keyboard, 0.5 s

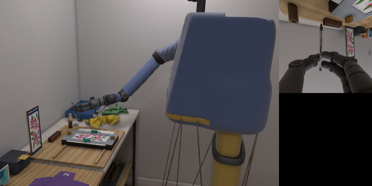R -438 581 1611, -93 17 -33, 31 -12 -94, 0, tips 0 -24 180, 15 -2 166, -15 -2 166. Base. Camera 778, 1 27 96, 100 -2 0

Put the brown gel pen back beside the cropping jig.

> a67 f9 w63 i4 e14 j2
